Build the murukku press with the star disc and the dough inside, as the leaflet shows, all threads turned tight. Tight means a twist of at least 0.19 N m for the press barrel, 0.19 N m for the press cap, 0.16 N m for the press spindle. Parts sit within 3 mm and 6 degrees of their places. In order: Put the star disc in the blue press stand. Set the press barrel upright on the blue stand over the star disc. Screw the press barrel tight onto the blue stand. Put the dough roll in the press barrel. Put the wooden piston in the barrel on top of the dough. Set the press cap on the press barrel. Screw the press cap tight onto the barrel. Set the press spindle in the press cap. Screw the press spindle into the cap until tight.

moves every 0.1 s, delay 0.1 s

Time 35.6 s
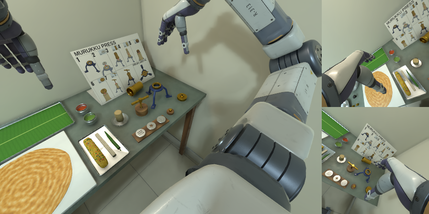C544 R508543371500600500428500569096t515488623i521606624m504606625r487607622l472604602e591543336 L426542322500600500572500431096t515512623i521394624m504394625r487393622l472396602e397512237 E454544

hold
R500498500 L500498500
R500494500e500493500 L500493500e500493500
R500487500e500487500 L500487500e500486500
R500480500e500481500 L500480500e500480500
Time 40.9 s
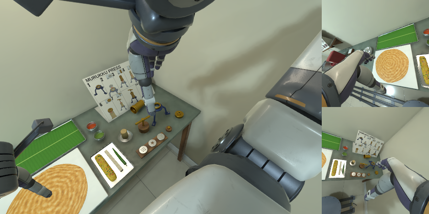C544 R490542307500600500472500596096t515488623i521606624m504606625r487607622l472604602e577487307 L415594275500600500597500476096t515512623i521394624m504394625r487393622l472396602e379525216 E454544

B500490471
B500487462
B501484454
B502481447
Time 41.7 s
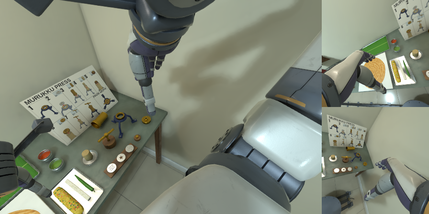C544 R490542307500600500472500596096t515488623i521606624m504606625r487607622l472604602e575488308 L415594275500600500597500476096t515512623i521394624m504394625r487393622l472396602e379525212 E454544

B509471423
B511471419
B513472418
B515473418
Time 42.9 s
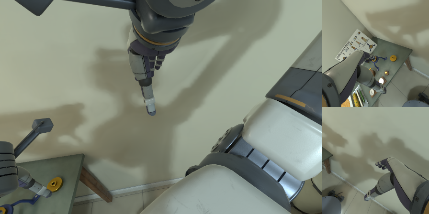C544 R490542307499600500472500596096t515488623i521606624m504606625r487607622l472604602e576488307 L415594275500600500597500476096t515512623i521394624m504394625r487393622l472396602e380525213 E454544

B510493465
B508495473
B505497482
B502499491
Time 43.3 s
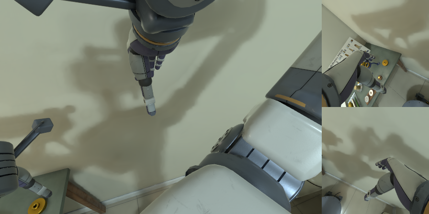C544 R490542307499600500472500596096t515488623i521606624m504606625r487607622l472604602e577487307 L415594275500600500597500476096t515512623i521394624m504394625r487393622l472396602e379525215 E454544

hold
hold
hold
hold
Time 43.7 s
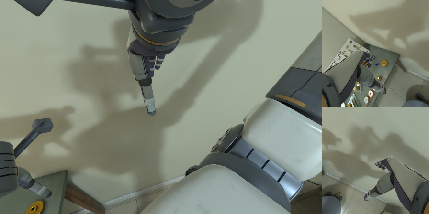C544 R490542307500600500472500596096t515488623i521606624m504606625r487607622l472604602e578487307 L415594275500600500597500476096t515512623i521394624m504394625r487393622l472396602e379525217 E454544

hold
E503500
E518501
E543502
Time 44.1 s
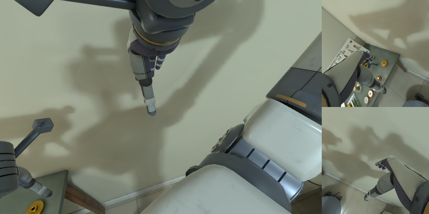C544 R491542307500600500473500596096t515488623i521606624m504606625r487607622l472604602e578487306 L415594276500600500597500475096t515512623i521394624m504394625r487393622l472396602e379525217 E454544

E575503
E606503
E631504
E649505
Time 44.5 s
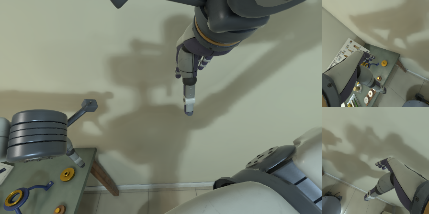C545 R516542305500600500505500600096t515488623i521606624m504606625r487607622l472604602e599487277 L435594301500600500584500445096t515512623i521394624m504394625r487393622l472396602e382525256 E473545

E658506
E657506
E647505
E629504
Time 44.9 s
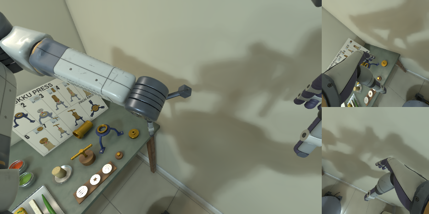C546 R560541278500600500566500575096t515488623i521606624m504606625r487607622l472604602e606487204 L493594325500600500531500405096t515512623i521394624m504394625r487393622l472396602e424524324 E512546

E603504
E572503
hold
hold
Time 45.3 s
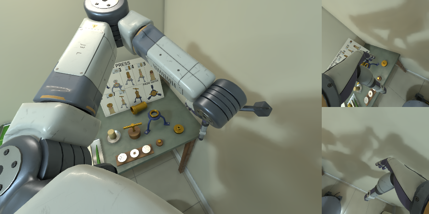C547 R575541248500600500592500540096t515488623i521606624m504606625r487607622l472604602e586486162 L534593319500600500489500401096t515512623i521394624m504394625r487393622l472396602e471524347 E537547

hold
hold
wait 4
Li501500500r500505501
Lm501500500r500528499l501515506
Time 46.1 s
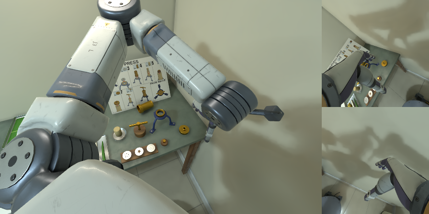C547 R575541246500600500593500537096t515488623i521606624m504606625r487607622l472604602e583486159 L537593318500600500485500401096t515512623i521394624m504394625r487393622l472396602e475524348 E539547

Li502500500m502500500r501560477l505546502
Lr502557452l507562477
Lr505531449l506545454
Lr502506470l504516459
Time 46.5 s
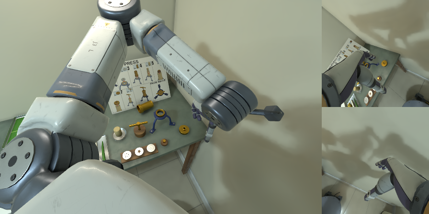C547 R575541246500600500593500537096t515488623i521606624m504606625r487607622l472604602e583486159 L537593318500600500485500401096t515512623i523395624m506394625r490459586l477456592e475524348 E539547

Lr500500490l501500482
Lr500500497l501500496
Ll500499497
L500501500499500500500l500500498
L499502500497501499500
